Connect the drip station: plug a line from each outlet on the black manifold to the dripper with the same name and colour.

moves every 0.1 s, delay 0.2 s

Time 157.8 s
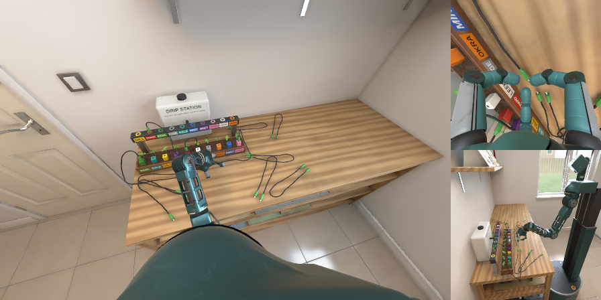C550 R473662360501595530431522432020t500480635i515508635m485509635e482641276

R498502503497502502500t500499501
R498501503496503502500
R498501503495504502500
R498502504495503502500
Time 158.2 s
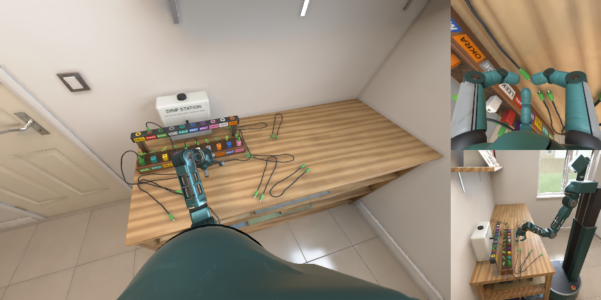C550 R472663362499597525427516434023t500480637i517510636m483510636e481639280

R498502504496503501500
R499502503496503501500
R498501502497502501500
R498501502496502501500
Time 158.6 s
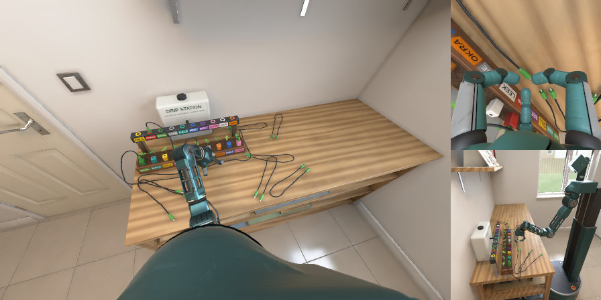C550 R471663363498598519423510437024t500480636i517510637m482510636e480637285

R498501503495503501500
R498502504495503501500
R498502504496502500500
R498502503496501500500
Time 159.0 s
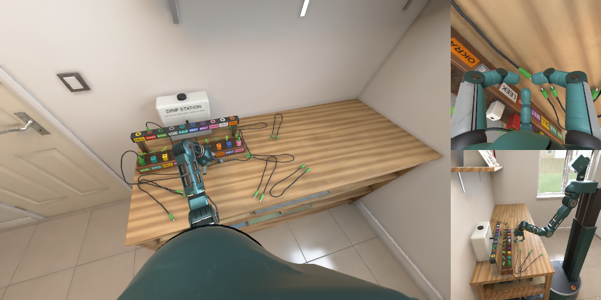C550 R470664364497599512421505439024t500480636i517510637m482510636e479634289

R498502503497501499500
R498501503498500499500
R498501503498500499500
R498501503498500500500
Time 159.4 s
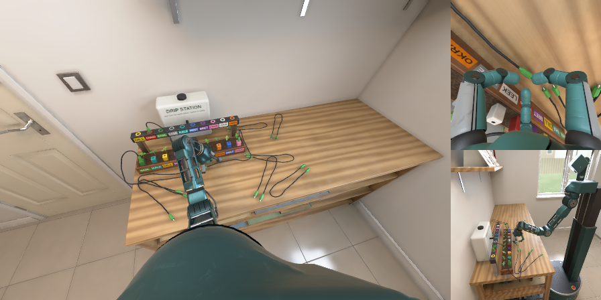C550 R469665365498600507420503440024t500480636i517510637m482510636e478632293

R498502503497500499500
R498502503497500499500
R498501503497499499500
R498501503498499499500
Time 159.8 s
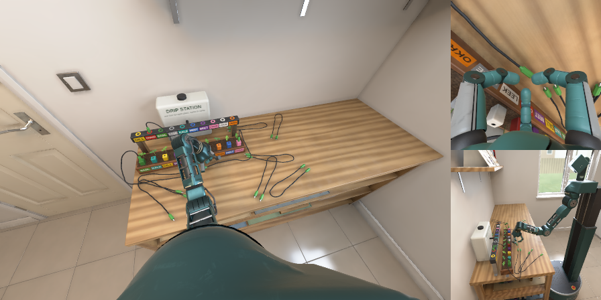C550 R469666366499600503420501440024t500480636i517510637m482510636e477630295

R499502502498500499500
hold
hold
hold
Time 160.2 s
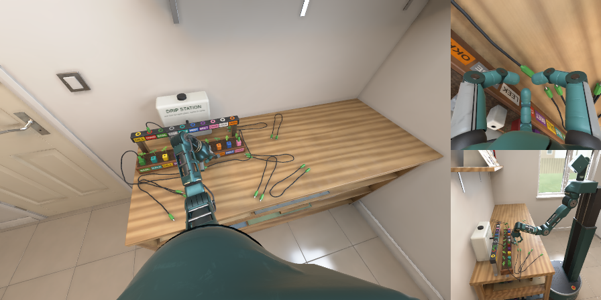C550 R468666367500600500420500440024t500480636i517510637m482510636e476628297

R507509500500501500500
R512518501
R512519501500501500500
R507515501
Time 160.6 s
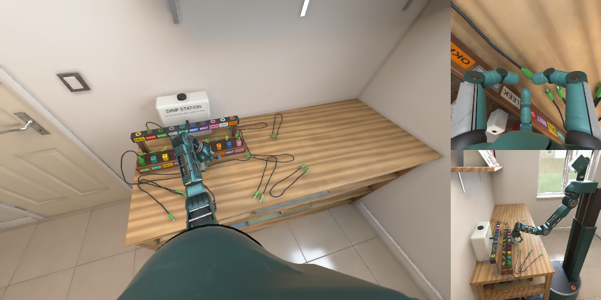C550 R470669367500600500420500440024t500480636i517510637m482510636e476628297

R503512500
R501509499
R500505500
R499505499
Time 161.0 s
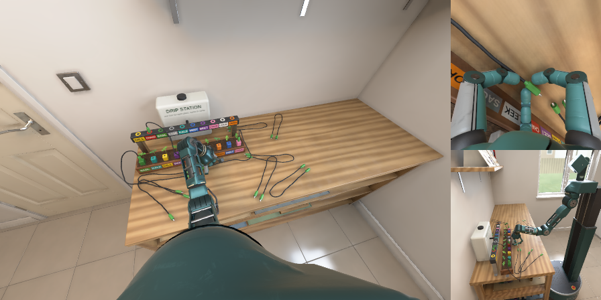C550 R472675368500600500419500441023t500480636i517510637m482510636e478630296

R499504499t500499502
hold
Ri496497500m504498500
hold
Ri495497500m504498500
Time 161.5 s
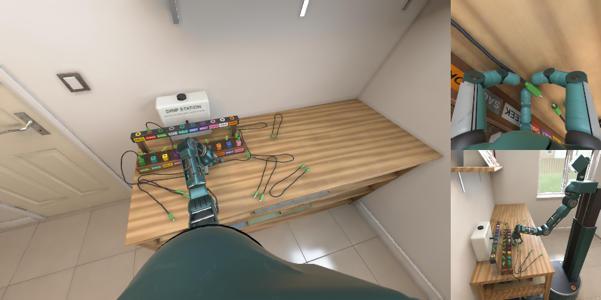C550 R472675368501600501419501441023t500481635i517510637m482510636e478630296

Ri495497500m499500500
Rt500499501i499499499m501499499
Rt500502500i495497496m506497497
Rt500507497i490494491m512493492
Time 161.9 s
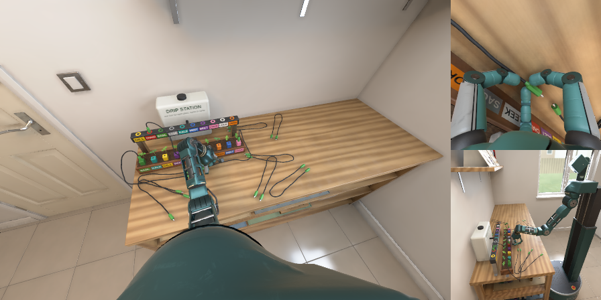C550 R472675368501600501419501441018t500480635i513507637m485509637e478630296

Rt500511495i485491487m516491488
Rt500511494i484491487m516491487
Rt500510495m516491488
Rt500505499i484491488m516490489
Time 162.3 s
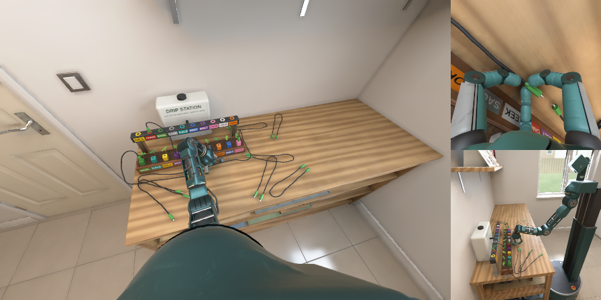C550 R472675368500600500419501441014t500483633i512507635m487508635e478630296

Ri483490488
R500499500t500503500m517490488
R500496500i482490487m518490488
R499491500t500504498m518489487
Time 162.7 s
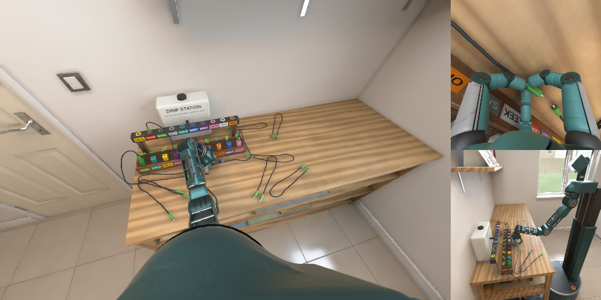C550 R472676368500600500419500441008t500491630i511506635m487507635e478630296

R499486500i481489485m519489486
R500482500t500505497
R500479500
R500482500
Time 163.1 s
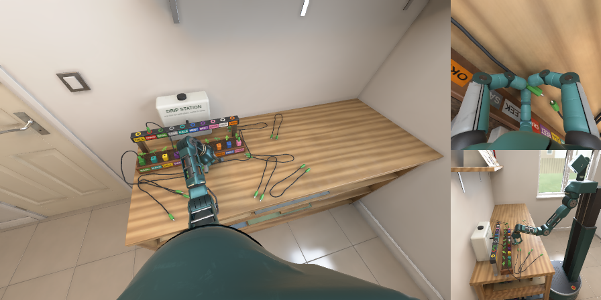C550 R472672367500600500419500441007t500492632i511506637m487507636e478629296

R500491500i480489484m520489485
Rt500505496
hold
Rt500506496
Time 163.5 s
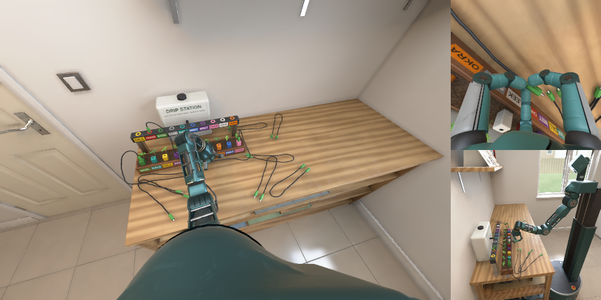C550 R472666367500600500419500441007t500492632i511506637m487507637e478628297

R502493501507499501500
R506481503519496503500
R511471504528493503500
R514465506531491501500m520488484
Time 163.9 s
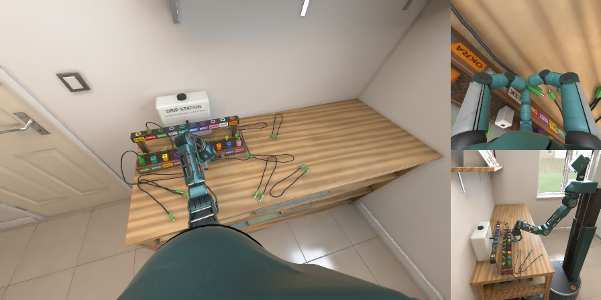C551 R473663368499600507420504440007t500492633i511506637m487507637e478629296

R515462508532490498500
R515461510532489494500
R515461511531489491500
R516459511530489489500
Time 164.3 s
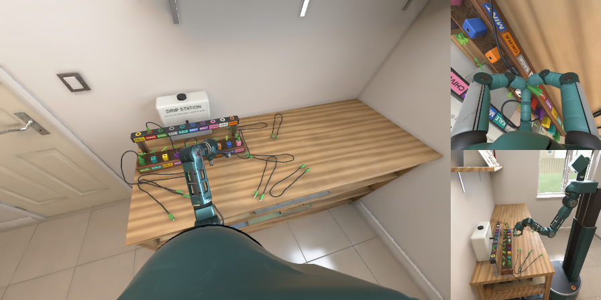C550 R478648372495587550429532438007t500492633i511506637m487507637e484639282

R517458512529489487500
R516458515528489485500
R513459521528489482500
R509462530526489481500
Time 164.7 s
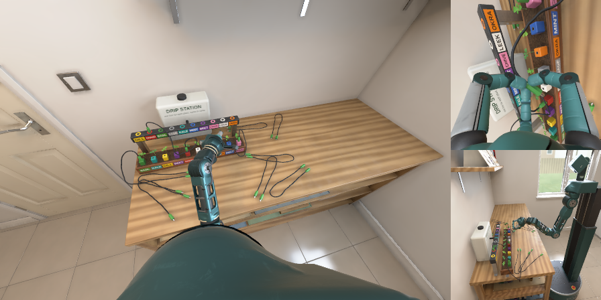C550 R485630378497559581447568449007t500492633i511506637m487507637e489644270

R503470540523488480500
R496480549520486480500
R489491554516484481500
R485500555511483482500
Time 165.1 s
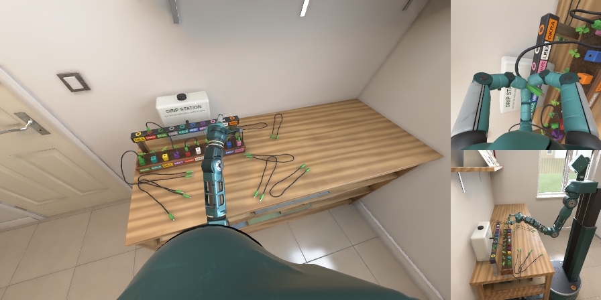C550 R488614393494528596477593471007t500492633i511506637m487507637e492643272

R485506550507485486500
R487510543503487490500
R490510533500490494500
R492509524498493497500
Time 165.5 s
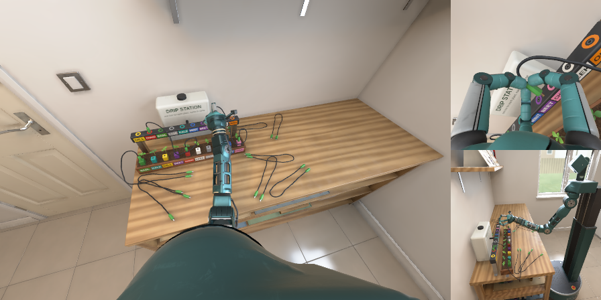C551 R482614414478518596504598483007t500492633i511506637m487507637e495636289

R495506515498496498500
R498503507
R500501502499500500500
R500500500
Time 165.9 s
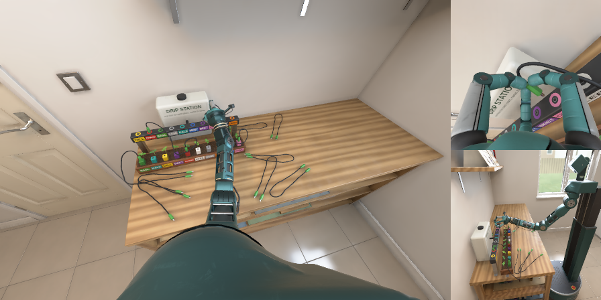C550 R479618423470520593511598482007t500492633i511506637m487507637e496628300

hold
R499504501
R499512504
R499516504
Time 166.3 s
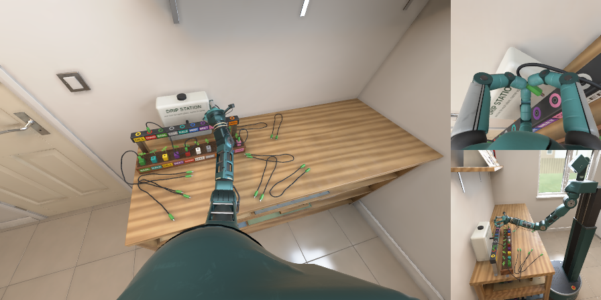C550 R479618424471521593511598481007t500492633i511506637m487507637e496628301

R499514502
R499511501
R500508500
R500507499
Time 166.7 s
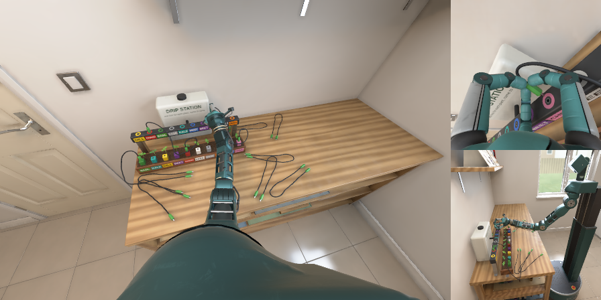C550 R479624425471521593511598481007t500492633i511506637m487507637e496627302

R500507499
R501508498i480488483
R502508495
R503509492
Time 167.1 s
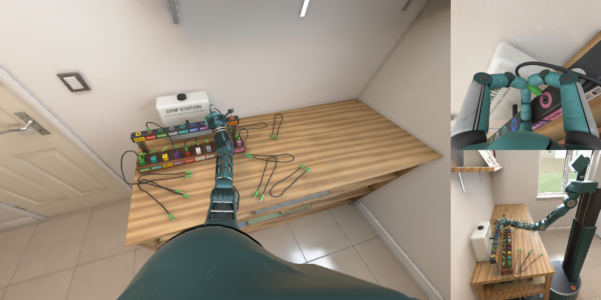C550 R479625425470520593510598483007t500492633i511506638m488507637e496627302

R504510491
R504511490
R504511490
R504514490
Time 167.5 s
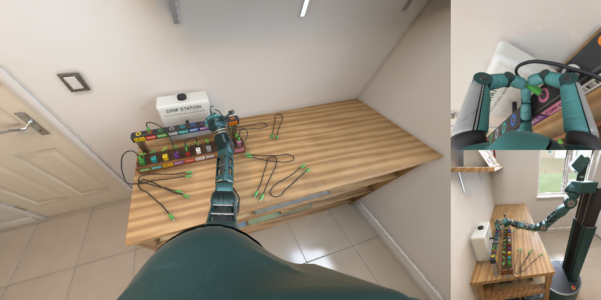C550 R479625423470520593511598483007t500492633i511506638m487507638e496628300

R504518492
R504522494
R504524495i479488481m521488481
R503525496
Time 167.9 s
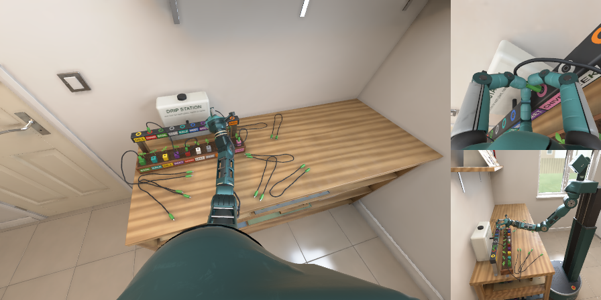C550 R480625420470518594510598485008t500491633i511506639m487507639e497630298

R503525497
hold
hold
R502514499
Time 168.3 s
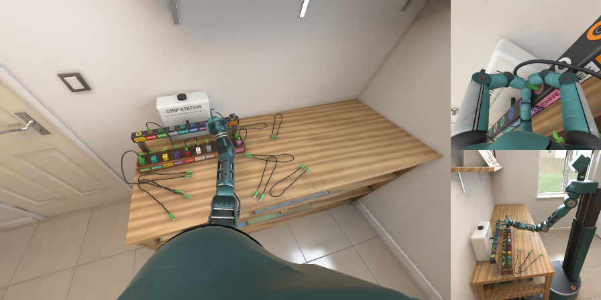C550 R480627420470517594510598485008t500491632i511507639m488507639e497631298

R501507500
R501503500
R501499500m521488481
R501499499t500503499i485491486m515491486
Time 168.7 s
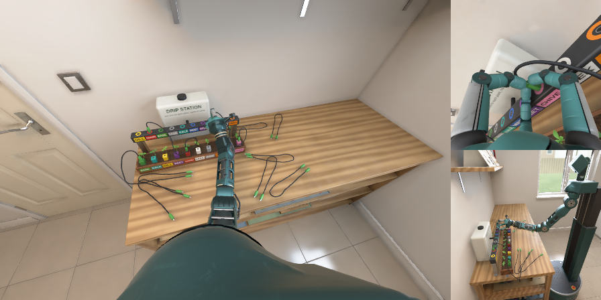C550 R480627419470520593510598483008t500491632i511507639m487507639e497631297

Rt500494502i497498493m504498493
Rt500489505i505503497m496502497
Rt500487505i506504497m495503497
Rt500487506i506503498m495503498
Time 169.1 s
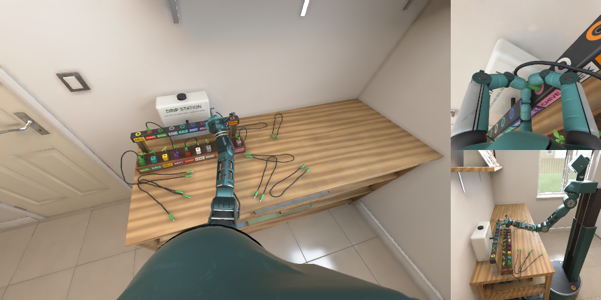C551 R480626419471521593510598482010t500490631i512507638m486508639e497632296

Rt500489505i503502500
Rt500492504m499501500
R499499501
R500497498t500494504m500500501
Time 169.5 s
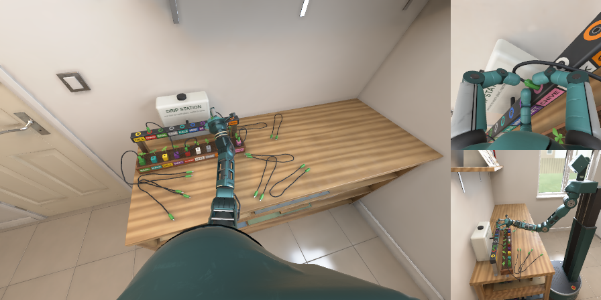C550 R481627419471521593510598481024t500480635i518510636m482510636e497632296

R502495493
R504492487
R506490482t500500501
R507487476t500504498
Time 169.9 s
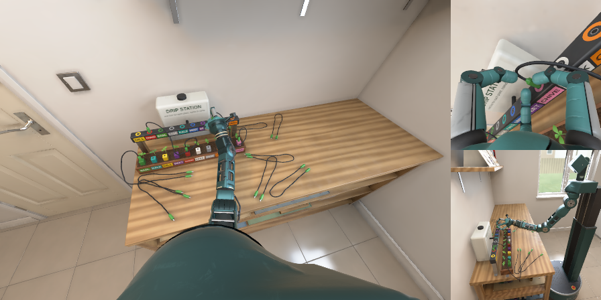C550 R481625416471521593511598481028t500475639i518510636m482510636e497633294

R509485473t500505498
R509484473t500504498
R508486475
R504492485
